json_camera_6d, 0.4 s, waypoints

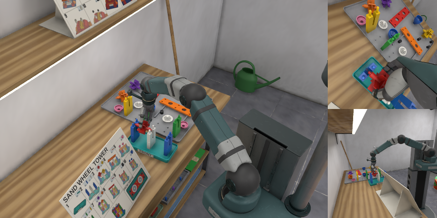R -103 81 1727, -27 96 10, 32 -1 95, 40, tips 15 17 124, 21 75 125, 4 69 126. Base. Camera 1332, 3 -75 -66
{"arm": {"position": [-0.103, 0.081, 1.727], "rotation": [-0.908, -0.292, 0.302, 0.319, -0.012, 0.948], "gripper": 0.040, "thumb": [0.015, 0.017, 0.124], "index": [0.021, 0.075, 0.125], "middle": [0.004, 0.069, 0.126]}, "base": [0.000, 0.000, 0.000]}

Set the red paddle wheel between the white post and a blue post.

{"arm": {"position": [-0.103, 0.094, 1.736], "rotation": [-0.889, -0.317, 0.331, 0.349, -0.001, 0.937], "gripper": 0.025, "thumb": [0.016, 0.036, 0.121], "index": [0.020, 0.065, 0.123], "middle": [0.004, 0.065, 0.125]}, "base": [0.000, 0.000, 0.000]}
